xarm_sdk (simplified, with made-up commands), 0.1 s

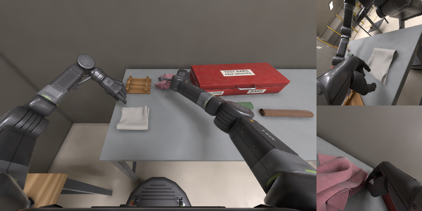R 744 -155 879, 45 -22 -87, 82 -29 50, 0, tips 15 40 121, 17 53 122, 6 43 69, -10 40 61, -21 39 55. L 502 198 935, 8 -20 -98, 50 86 -14, 24, tips 15 -20 124, 15 -74 126, 7 -43 74, -10 -40 66, -21 -39 59. Base. Head 0 49. Camera 85 1 1398, 64 0 -77, 0 -100 0
right.set_servo_cartesian([744.1, -155.1, 879.4, 150.3, 2.5, 68.8])
right.set_gripper_position(0)
right.move_thumb(15.4, 40.0, 121.2)
right.move_index(16.9, 53.1, 121.7)
right.move_middle(6.1, 43.5, 68.5)
right.move_ring(-9.5, 39.9, 60.5)
right.move_little(-20.7, 39.5, 54.9)
left.set_servo_cartesian([502.5, 197.7, 935.1, -171.9, 9.9, 151.1])
left.set_gripper_position(211)
left.move_thumb(14.9, -19.7, 124.5)
left.move_index(15.4, -73.9, 125.8)
left.move_middle(6.6, -43.3, 73.9)
left.move_ring(-9.8, -40.5, 66.0)
left.move_little(-21.5, -38.6, 59.3)
base.move(0.0, 0.0, 0.0)
head.move(0.0, 48.6)

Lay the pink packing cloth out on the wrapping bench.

right.set_servo_cartesian([747.3, -157.2, 879.1, 150.2, 2.5, 68.8])
right.move_thumb(17.4, 57.0, 114.2)
right.move_index(19.9, 38.1, 115.6)
right.move_middle(6.1, 43.5, 65.5)
right.move_ring(-9.6, 40.1, 58.4)
right.move_little(-20.6, 39.4, 53.5)
left.set_servo_cartesian([502.7, 197.8, 934.8, -172.0, 9.8, 151.1])
left.set_gripper_position(212)
left.move_thumb(15.1, -19.7, 124.5)
left.move_index(15.4, -74.0, 125.8)
left.move_middle(6.6, -43.8, 73.6)
left.move_ring(-9.8, -40.5, 66.2)
left.move_little(-21.0, -38.8, 58.5)
base.move(0.2, 0.0, 0.0)
